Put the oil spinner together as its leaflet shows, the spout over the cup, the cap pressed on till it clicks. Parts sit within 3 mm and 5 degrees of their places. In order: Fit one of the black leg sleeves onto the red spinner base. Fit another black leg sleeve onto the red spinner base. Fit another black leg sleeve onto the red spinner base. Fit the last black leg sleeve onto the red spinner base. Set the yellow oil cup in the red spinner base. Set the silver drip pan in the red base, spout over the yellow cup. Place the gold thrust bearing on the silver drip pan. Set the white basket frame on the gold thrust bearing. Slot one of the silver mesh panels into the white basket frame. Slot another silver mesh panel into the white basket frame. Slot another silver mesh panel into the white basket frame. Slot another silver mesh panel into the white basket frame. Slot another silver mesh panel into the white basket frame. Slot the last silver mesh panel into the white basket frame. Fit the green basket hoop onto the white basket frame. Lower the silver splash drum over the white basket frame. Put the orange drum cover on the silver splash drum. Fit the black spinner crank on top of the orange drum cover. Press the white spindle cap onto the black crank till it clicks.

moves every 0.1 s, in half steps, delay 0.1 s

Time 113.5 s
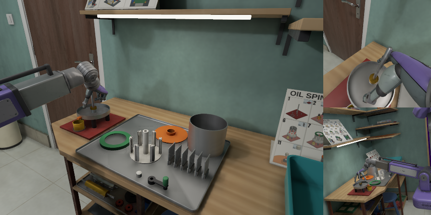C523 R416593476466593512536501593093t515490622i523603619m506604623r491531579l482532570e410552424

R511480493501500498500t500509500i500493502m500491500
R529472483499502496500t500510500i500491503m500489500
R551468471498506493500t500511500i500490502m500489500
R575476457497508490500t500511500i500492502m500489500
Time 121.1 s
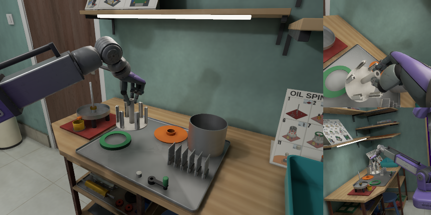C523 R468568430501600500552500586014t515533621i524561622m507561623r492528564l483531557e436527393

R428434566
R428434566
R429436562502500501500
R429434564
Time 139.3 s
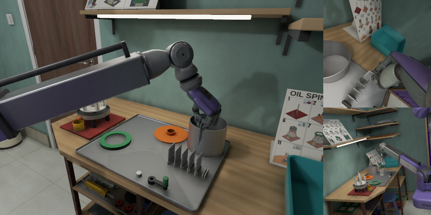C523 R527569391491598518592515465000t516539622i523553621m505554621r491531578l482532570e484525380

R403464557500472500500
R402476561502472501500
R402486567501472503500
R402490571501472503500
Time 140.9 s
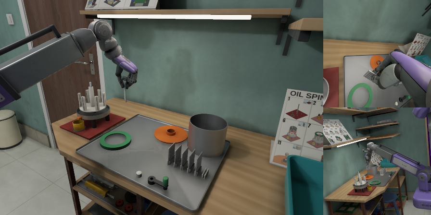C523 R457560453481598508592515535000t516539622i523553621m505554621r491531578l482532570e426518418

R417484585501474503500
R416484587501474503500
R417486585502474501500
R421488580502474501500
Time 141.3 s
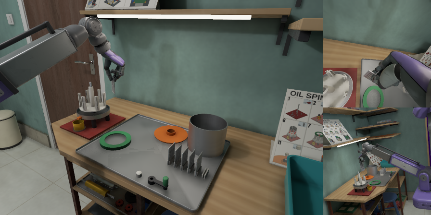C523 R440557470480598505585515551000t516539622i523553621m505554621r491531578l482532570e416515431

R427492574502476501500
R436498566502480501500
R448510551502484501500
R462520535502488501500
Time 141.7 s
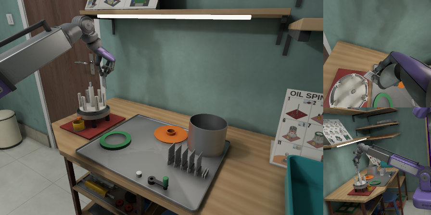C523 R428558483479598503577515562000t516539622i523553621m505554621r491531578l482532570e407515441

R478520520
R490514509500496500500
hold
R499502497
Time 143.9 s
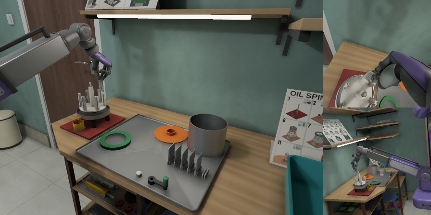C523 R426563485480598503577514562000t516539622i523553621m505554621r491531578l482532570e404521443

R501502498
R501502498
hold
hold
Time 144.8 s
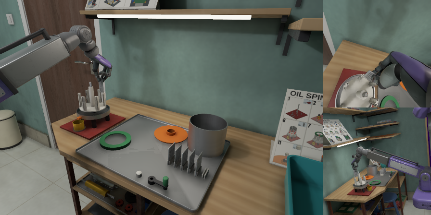C523 R426566484480598504578514561000t516539622i523553621m505554621r491531578l482532570e404524443

R503550491500516500500
R506552489501520498500
R505546491501518498500
R503538492500512500500
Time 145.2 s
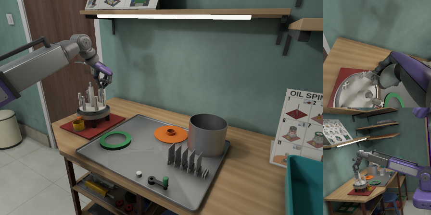C523 R427576483481598506584514552000t516539622i523553621m505554621r491531578l482532570e402533442

R502524494500508500500
R501514496
hold
hold
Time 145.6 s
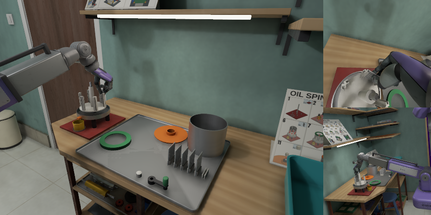C523 R427581483481598507587514548000t516539622i523553621m505554621r491531578l482532570e402536442

hold
Rt498492500i501507502m501510501
Rt498487499i501512503m501508500
Rt497484499i500512503m501508500
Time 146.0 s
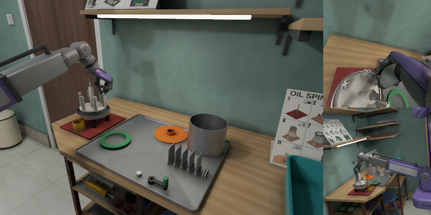C523 R427581483481598507587513548011t514533622i523559622m506560621r491531578l482532570e402536442

Rt499496500i499503501m499502501
Rt500504500i498497499m498499501
Rt501508500m498498501
Rm499498501
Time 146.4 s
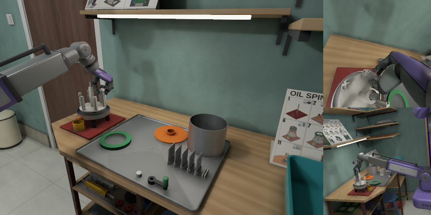C523 R427581483481598507587513548015t514531621i521561622m504561622r491531578l482532570e402536442

Ri500499500
Ri500498500
Ri500499500
Rt500500501i500501500
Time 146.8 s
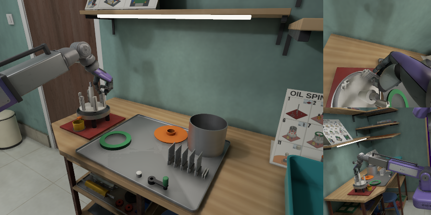C523 R427581483481598507587513548011t514534621i521559622m504560623r491531578l482532570e402536442

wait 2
R499494497
R501486496
R504470495
R510460489500502500500
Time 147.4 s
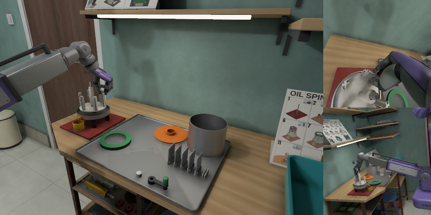C523 R427579483481598507587513548012t514534622i521560622m504560623r491531578l482532570e402534442

R527460471500508500500
R548466454500514500500
R570480434499518502500
R582496423497522501500
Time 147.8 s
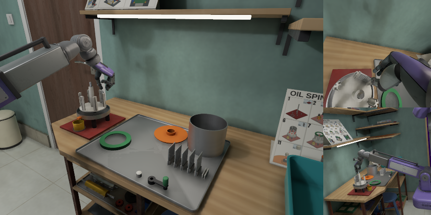C523 R434572477481598508589514543012t514534622i521560622m504560623r491531578l482532570e408528437

R590506415498526499500
R590510413500526500500
R590512413500526500500
R590512415498526499500
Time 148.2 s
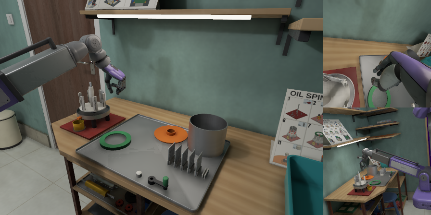C523 R454574459482598511596515525012t514534622i521560622m504560623r491531578l482532570e421530425

R591514416498526499500
R590514415498524499500
R589516417500524500500
R589516417501526498500
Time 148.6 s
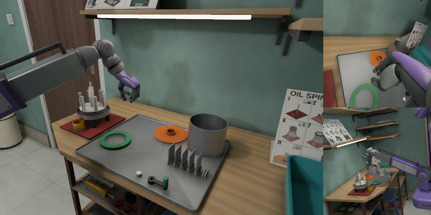C523 R469577444483598513598515510012t514534622i521560622m504560623r491531578l482532570e434532414

R589516417498526499500
R590516415498526499500
R590514415498524499500
R590514415500526500500
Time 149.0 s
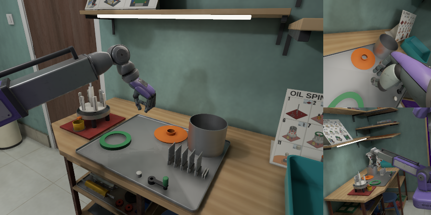C523 R487580428486598516599516493012t514534622i521560622m504560623r491531578l482532570e448535404

R589512417500526500500
R589512417499526497500
R589512417499524497500
R589510417498524499500
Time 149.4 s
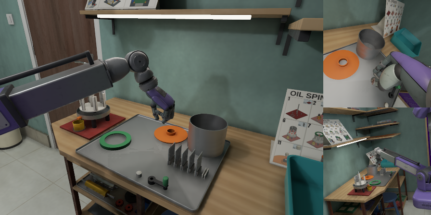C523 R508584410489598518595516474012t514534622i521560622m504560623r491531578l482532570e464537394

R586510418500526500500
R584512419498526499500
R577516428498522499500
R570520436498520499500
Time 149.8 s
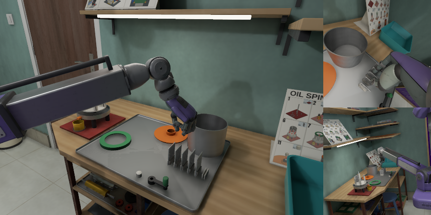C523 R523586396491598519590516460012t514534622i521560622m504560623r491531578l482532570e479539384

R553526451501516498500
R537530462501512498500
R520528480
R508518488498504499500
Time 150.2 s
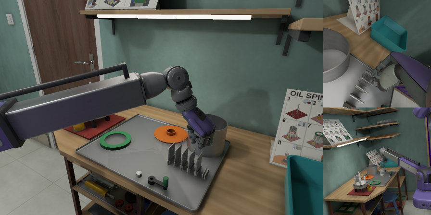C523 R533592386493598520586516452012t514534622i521560622m504560623r491531578l482532570e487544379

R501508496
R499502497
hold
hold
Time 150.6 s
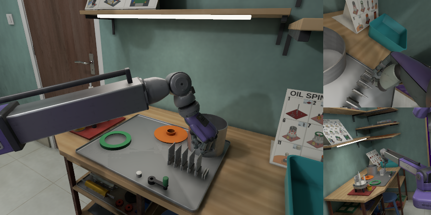C523 R534594386493598520585516451012t514534622i521560622m504560623r491531578l482532570e488545379

hold
hold
R497498501
hold
R496496501
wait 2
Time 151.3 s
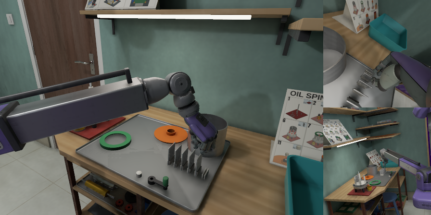C523 R533593386493598520585516451012t514534622i521560622m504560623r491531578l482532570e487545379

hold
R500506500501498498500
R502516501
R504528501500496500500
R505536504502494501500
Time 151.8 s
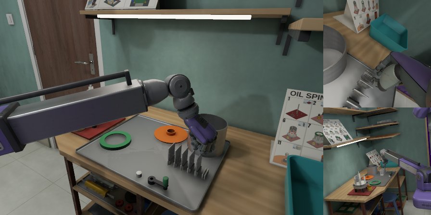C523 R534598386493598520587516452012t514534622i521560622m504560623r491531578l482532570e488548379

R505538504
R503532503501498498500
R501522503
R497512501
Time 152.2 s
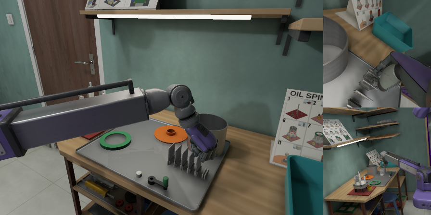C523 R535604387493598520587515454012t514534622i521560622m504560623r491531578l482532570e488554379

R498504499
hold
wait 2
Rt500507500i500493499m500493499
hold
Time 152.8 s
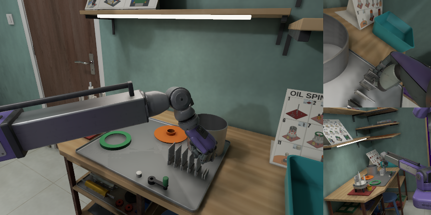C523 R535604387493598520587515454009t514535622i521559622m504559623r491531578l482532570e488555379

hold
hold
Rt501503498i499498499m500498498
Rt501505497m501497498
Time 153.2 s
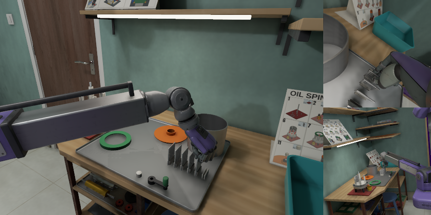C523 R535604387493598520587515454001t514539623i521555621m504554622r491531578l482532570e488555379

Rt501506497i499497499m501496498
Rt502507497i499496499m501496498
Rt502508498i500495499m500495499
hold
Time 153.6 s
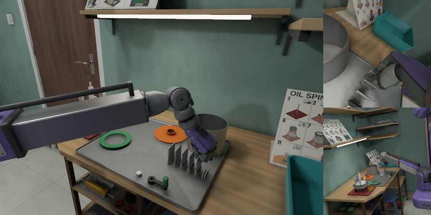C523 R535604387493598520587515454000t515539622i520554621m505553621r491531578l482532570e488555379

hold
hold
hold
R498492499
R498486499
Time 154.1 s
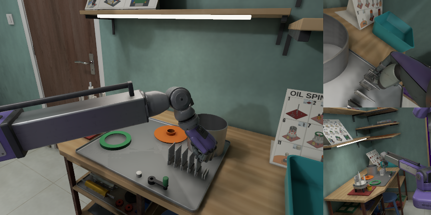C523 R535604387493598520587515454000t515539622i521553621m505553622r491531578l482532570e488555379

R498480499
R498478499
R498484499
R498492499
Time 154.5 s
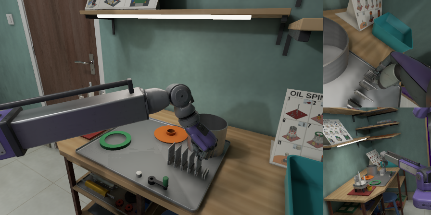C523 R535601387494598520587515454000t515539622i521553621m505553622r491531578l482532570e488552379

hold
hold
R498490499
R500478500
R500454500
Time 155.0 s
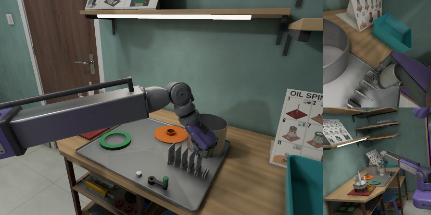C523 R535599387493598520587515454000t515539622i521553621m505553622r491531578l482532570e488550379

R501432503500498500500
R492414512
R478412526500496500500
R452422545
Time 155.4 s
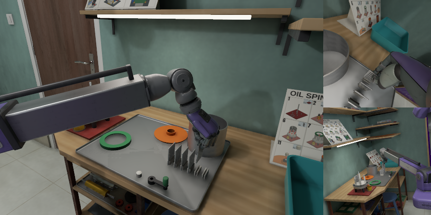C523 R534587389493598520588515455000t515539622i521553621m505552622r491531578l482532570e487537381

R432438561
R414456569
R407468571
R404476572
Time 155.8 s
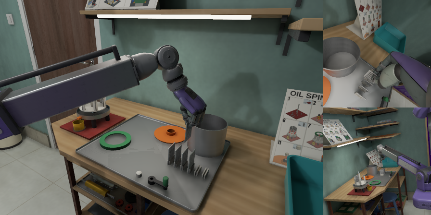C523 R521575401494598520588515456000t515539622i521553621m505552622r491531578l482532570e473529392

R402476571
R402476571
R401478571
R402478571
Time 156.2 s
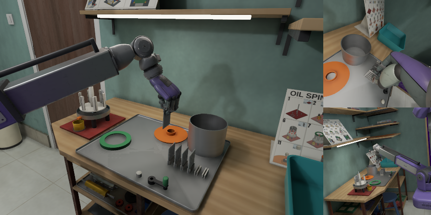C523 R499571417494598520588515456000t515539622i521553621m505552622r491531578l482532570e456526404

R402478571
R402480571
R403478570499498502500
R403476570
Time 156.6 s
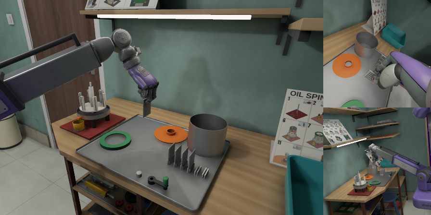C523 R483567429494598520588515456000t515539622i521553621m505552622r491531578l482532570e439523416

R401476569
R401478569
R403476570
R403476570
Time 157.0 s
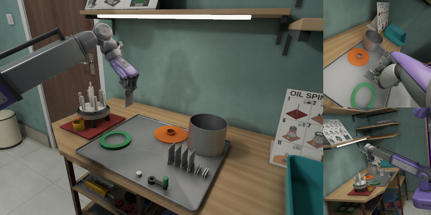C523 R461562445494598519589514456000t515539622i521553621m505552622r491531578l482532570e422520427

R403476570
R406478566499498502500
R406480566
R415488561
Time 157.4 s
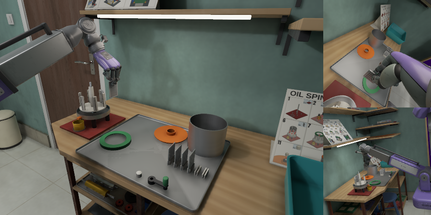C523 R444559457493598519589514456000t515539622i521553621m505552622r491531578l482532570e406516439

R424494554502498501500
R440504542
R453512532
R472516520
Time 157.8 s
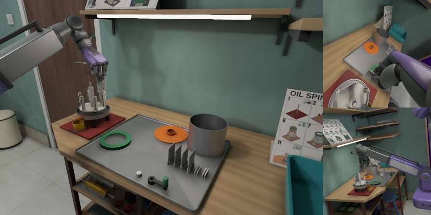C523 R429559468493598519589514457000t515539622i521553621m505552622r491531578l482532570e395517447

R484514509
hold
R498502499
hold
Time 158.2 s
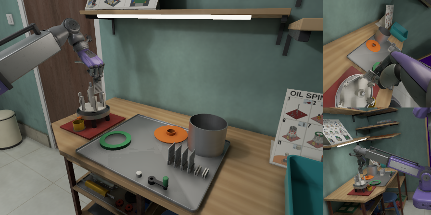C523 R427561470493598519589515457000t515539622i521553621m505552622r491531578l482532570e393518448

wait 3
R501498496
R502498494
hold
R501498496
hold
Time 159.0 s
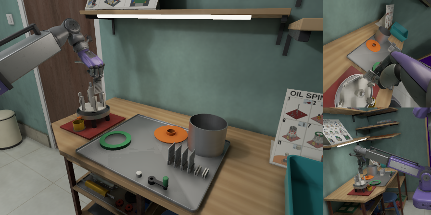C523 R427561469493598519589515457000t515539622i521553621m505552622r491531578l482532570e393518448

hold
R501500498499498497500
R501502498498494495500
R501506498498494495500
R501508498
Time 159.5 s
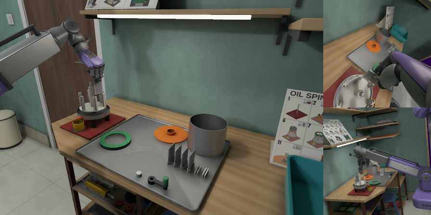C523 R427562469494598518591512460000t515539622i521553621m505552622r491531578l482532570e392520448

R501508498
R499506497
R499506497
R501504498
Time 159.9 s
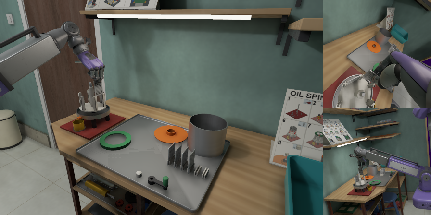C523 R427564469495598517591512460000t515539622i521553621m505552622r491531578l482532570e392521448

R501502498
hold
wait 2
R501512496501500498500
R501526496
